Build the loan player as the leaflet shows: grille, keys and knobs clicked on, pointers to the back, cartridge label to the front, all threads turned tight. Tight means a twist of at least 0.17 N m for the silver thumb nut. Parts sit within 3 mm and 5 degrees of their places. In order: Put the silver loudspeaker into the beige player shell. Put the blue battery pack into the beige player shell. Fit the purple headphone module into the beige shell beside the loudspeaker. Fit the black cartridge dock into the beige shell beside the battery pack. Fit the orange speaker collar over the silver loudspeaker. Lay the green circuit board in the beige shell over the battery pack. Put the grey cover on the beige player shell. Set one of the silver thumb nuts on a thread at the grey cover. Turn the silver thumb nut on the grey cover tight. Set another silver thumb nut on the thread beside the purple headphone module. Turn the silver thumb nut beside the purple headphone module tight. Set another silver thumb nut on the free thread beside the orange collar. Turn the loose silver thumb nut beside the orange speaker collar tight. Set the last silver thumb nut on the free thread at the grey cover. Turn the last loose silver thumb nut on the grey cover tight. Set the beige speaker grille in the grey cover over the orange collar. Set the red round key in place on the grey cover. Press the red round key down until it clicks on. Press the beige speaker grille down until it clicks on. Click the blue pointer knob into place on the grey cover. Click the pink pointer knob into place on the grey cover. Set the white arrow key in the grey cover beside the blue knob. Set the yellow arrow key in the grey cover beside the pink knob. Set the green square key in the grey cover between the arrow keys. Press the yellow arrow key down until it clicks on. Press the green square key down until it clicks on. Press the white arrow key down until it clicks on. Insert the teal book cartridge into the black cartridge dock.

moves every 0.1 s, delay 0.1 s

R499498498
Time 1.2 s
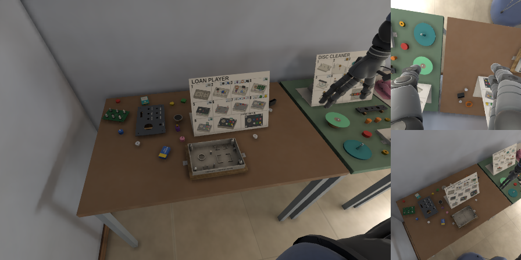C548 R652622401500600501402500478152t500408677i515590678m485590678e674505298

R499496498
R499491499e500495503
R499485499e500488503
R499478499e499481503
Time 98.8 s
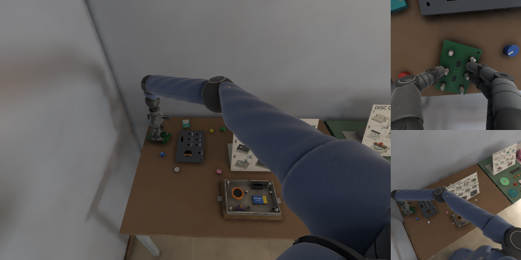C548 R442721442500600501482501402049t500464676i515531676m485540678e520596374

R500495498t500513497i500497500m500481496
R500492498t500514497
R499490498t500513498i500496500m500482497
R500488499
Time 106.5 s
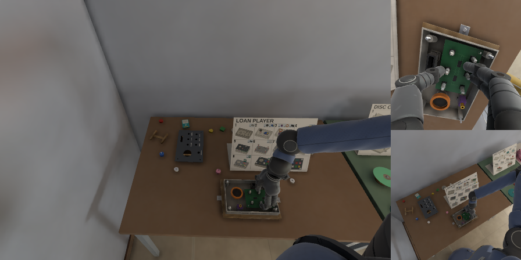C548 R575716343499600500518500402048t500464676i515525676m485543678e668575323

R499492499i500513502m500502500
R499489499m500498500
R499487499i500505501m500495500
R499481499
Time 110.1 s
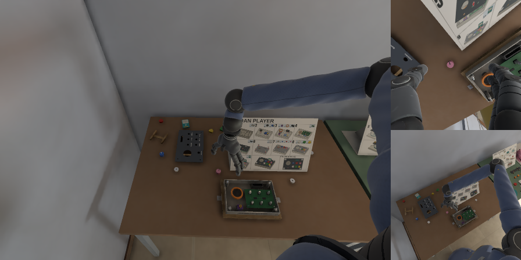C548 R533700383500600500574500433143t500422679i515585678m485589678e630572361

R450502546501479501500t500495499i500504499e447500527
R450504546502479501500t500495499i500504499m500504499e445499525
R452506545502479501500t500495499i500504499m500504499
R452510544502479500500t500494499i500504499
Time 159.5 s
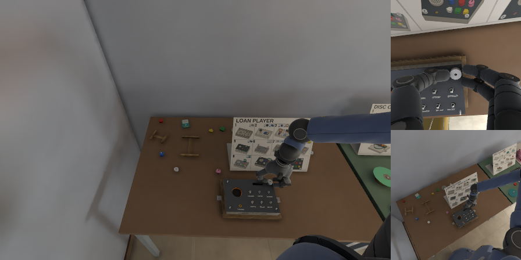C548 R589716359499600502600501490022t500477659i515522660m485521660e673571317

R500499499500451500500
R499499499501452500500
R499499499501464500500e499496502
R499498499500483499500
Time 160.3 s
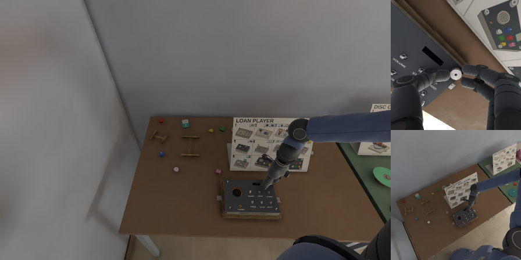C548 R589716359500600502578499563022t500477659i515522660m485521660e672570318

Rm500499500
Ri500495500m500495500
Rm500495500
R499499499500501500500m500494500
R499499499500502500500i500495500m500494500
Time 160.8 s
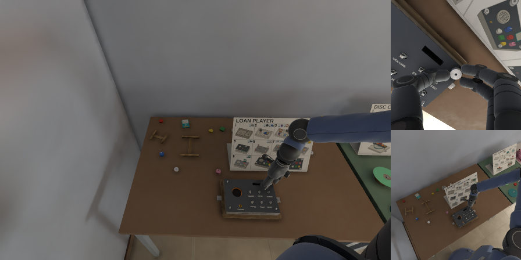C548 R589716359499600502578499563019t500477659i515518660m485518660e672570318

R500498499500506500500i500495500m500494500
R500498499500512500500i500495500m500500499
R499499499500523500500t500505498i500498499m500497498
R499499498500537500500t500511495i500494496m500493496
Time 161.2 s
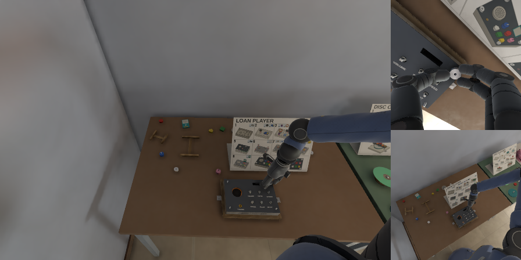C548 R590716359499600502583500555015t500477659i515514660m485513661e673570318

R499499498500545500500t500516491i500490493m500488493
R499499499500548500500t500516491i500488492m500486492
R499498499500548500500t500517491i500486492m500484492
R499498499500548500500e500501499
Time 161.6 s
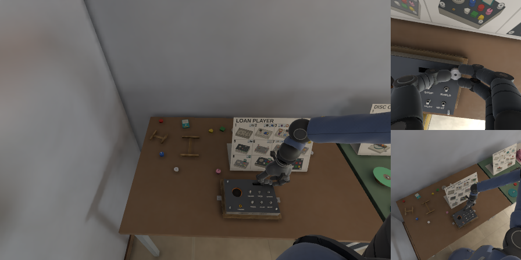C548 R589716359499600502600501507012t500479658i515514660m485514660e673571317

R499498499500548500500
R499499499500549500500
R499499499500549500500
R500499499500548500500e502499498
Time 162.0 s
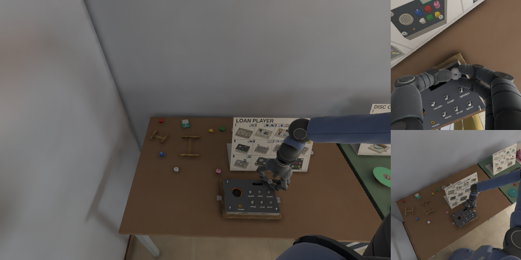C548 R589716359500600502574501433011t500480658i515514660m485514661e673572316

R500499499500548500500
R499499499500548500500
R499499499500548500500
R500499499500548500500
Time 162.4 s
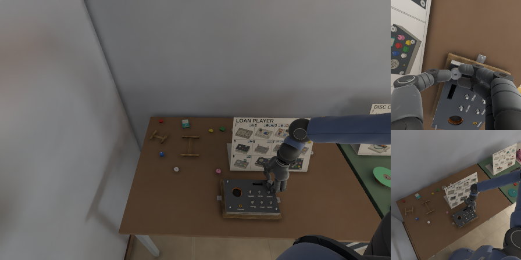C548 R589716359499600502513502401011t500480658i515514661m485514661e673572316

R500499499500548500500
R500499499500549499500e501499500
R500499499500549499500
R500499499500548500500
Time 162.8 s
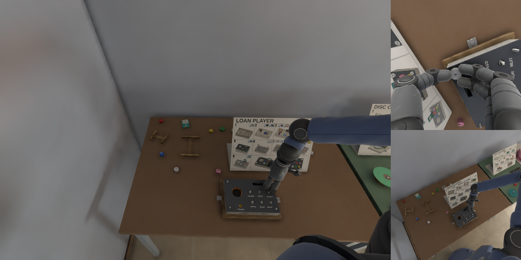C548 R589716359499600502453501412011t500480658i515514661m485514661e674573315

R500499499500548500500
R500499499500548500500
R500499499500548500500
R500499499500548500500e499500500
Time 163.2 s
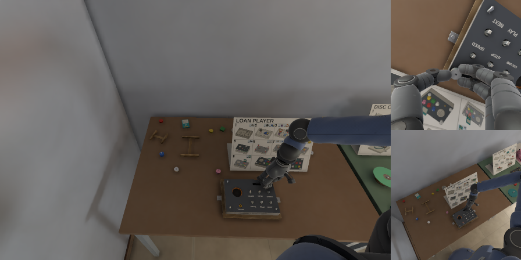C548 R589716359499600502404500472011t500480658i515514661m485514661e674574314

R500499499500549499500
R500499499500549500500
R500499499500548500500
R500499499500548500500t500516491i500485490
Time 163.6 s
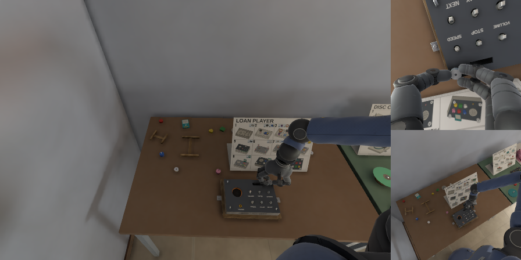C548 R589716359499600502409499542011t500480658i515514661m485514661e674575314

R500498499500548500500e500499500
R500498499500548500500
R500499499499548500500
R500498499499548500500
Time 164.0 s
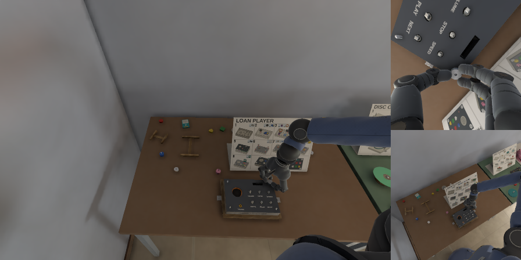C548 R589716359500600502458498591011t500480658i515514661m485514661e674575314

R500498499500548500500
R500498499500548500500
R500498498500540500500
R500498499500521500500
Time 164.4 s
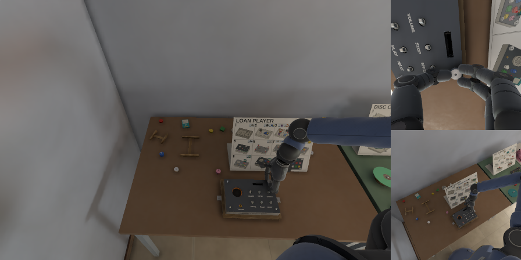C548 R589716359500600502527498596011t500480658i515514661m485514661e674577313

R500498499500506500500
hold
hold
R500499498500496500500t500509496i500491495m500491495
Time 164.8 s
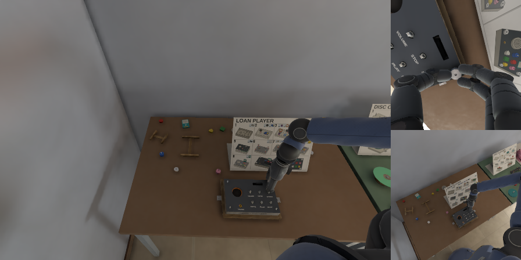C548 R589716359500600502545499589011t500480658i515514661m485514661e674577313

R500499498500490500500t500501500i500499500m500499500e501496500
R500499498500475500500t500499500i500501500m500501500
R499499499500459500500t500497500i500503500m500503500
R499499499500451500500t500496500i500504500m500504500
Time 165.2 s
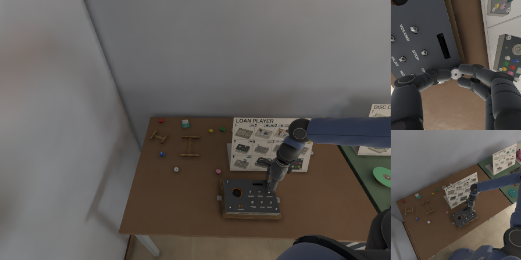C548 R589716359500600502530499596013t500479659i515515661m485514661e674577313

R499499499501450500500t500495500i500507500m500508500e500498500
R499499499501451500500i500505499m500508499
R499498499500451500500t500501500m500504499
R499498498500451500500e499498501
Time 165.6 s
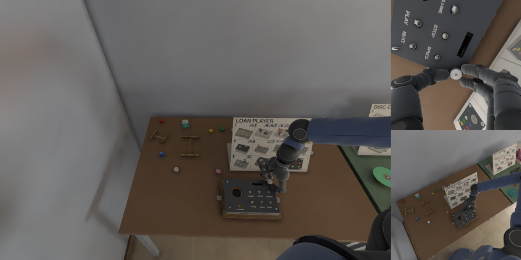C548 R589716359500600502459498591024t500474659i515521661m485521661e674576313

R499498499500451500500t500503500m500499500
R499498499500451500500
R500499499500451500500
R500499499501451500500e499497501
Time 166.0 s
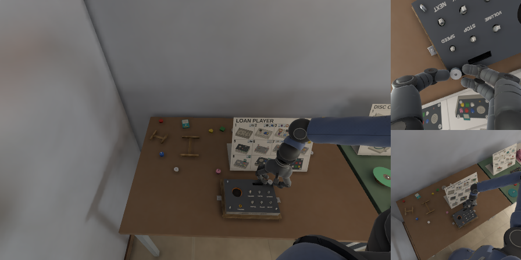C548 R589716359499600502409499542022t500477659i515522660m485522660e674575314

R499498499501451500500
R498498499500451500500
R499499498500451499500
R500499498500451500500e500497501
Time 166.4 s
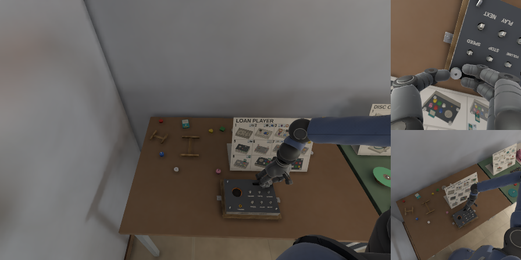C548 R589716359499600502402499480022t500477659i515522660m485522660e674574314

R500498498500452500500
R499498499501451500500
R499499499501451500500
R499499499500451500500e500496502
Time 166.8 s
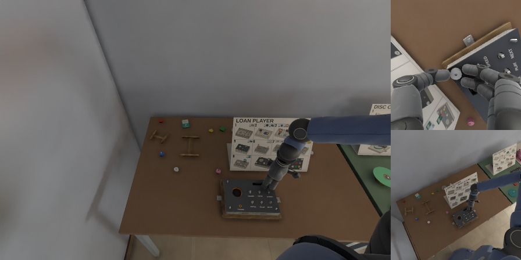C548 R589716359499600501439501420022t500477659i515522660m485522660e674573315

R499498499500451499500
R499498499501451500500
R499499498501451500500
R500499499500451500500
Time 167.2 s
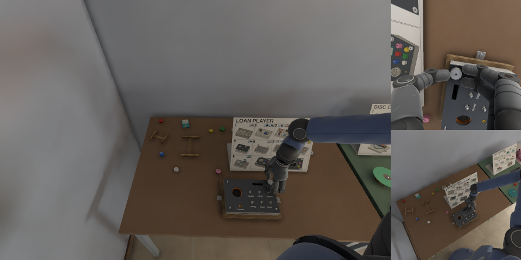C548 R589716359499600502517502401022t500477659i515522660m485522660e673572316

R499498499500451500500e499497502
R499498499501452500500
R499498499501452500500
R499499498500451500500
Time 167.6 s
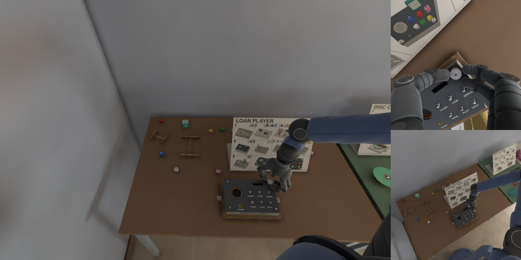C548 R589716359499600502571502430022t500477659i515522660m485522660e673572316

R499499499500451500500e499498502
R499499499501451500500
R499498499501451500500
R500498499500451499500
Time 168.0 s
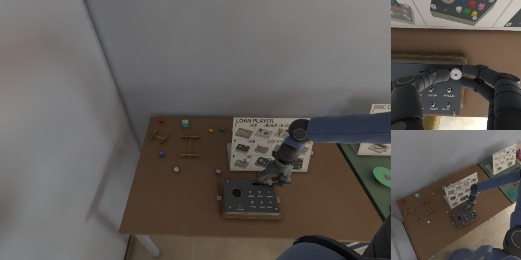C548 R589716359499600502600501503022t500477659i515522660m485522660e673571317

R500498499500452499500e498496504
R499499499500467500500
hold
R499499499500498500500
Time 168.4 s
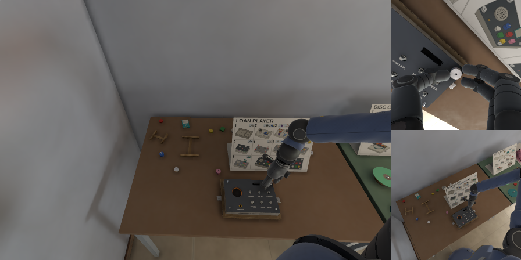C548 R589716359500600502578499562022t500477659i515522660m485522660e672570318

hold
Rt500502500i500497500m500497500
R499498499t500504500i500495500m500495500
Rt500499500i500495500m500495500
R500498499500501500500t500499500i500495500m500495500
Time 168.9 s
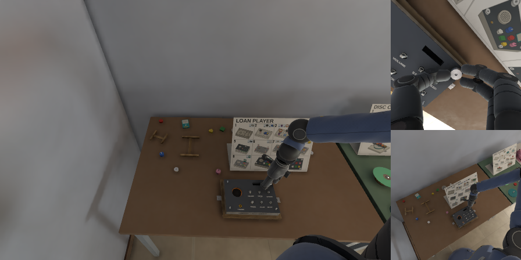C548 R589716359500600502577499564017t500479659i515519660m485518660e672570318

R500498499500502500500i500495500m500495500
R499499499500507500500i500495500m500495500
R499499499501513500500i500499500m500495500
R499499499500526500500t500503499i500498499m500498499
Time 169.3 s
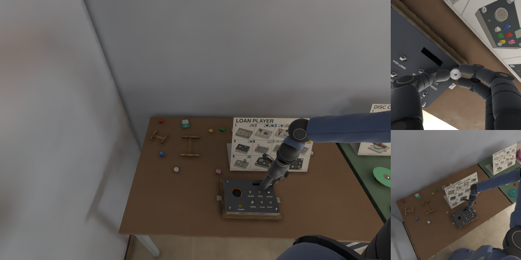C548 R589716359499600502582500558014t500477659i515514661m485514661e672570318

R499498498500540500500t500510495i500494496m500494496
R499498499500547500500t500515492i500490494m500489493
R499499499500549500500t500517491i500487493m500486491e501502498
R499498499500549500500i500487492
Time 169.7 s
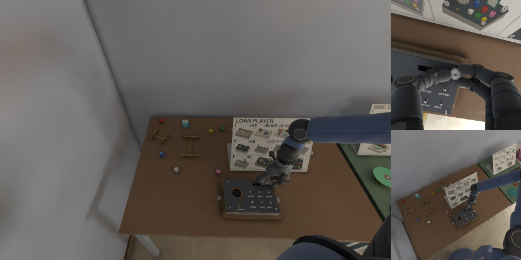C548 R589716359499600502600500504011t500480658i515514660m485514661e673571317

R499498499500549500500t500517491i500485492m500484490
R499499499500549500500e501502498
R499499499500549500500
R499499499500549500500
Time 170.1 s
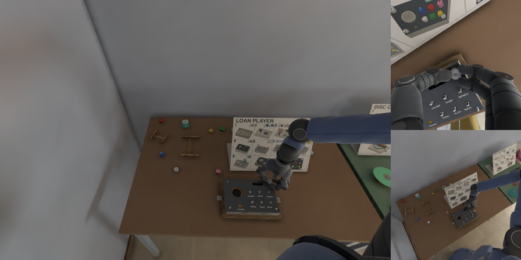C548 R589716359500600502578501437011t500480658i515514660m485514661e673572316

R499499499500549500500e502500498
R500499499500549500500
R500499499500549500500
R500499499500549500500
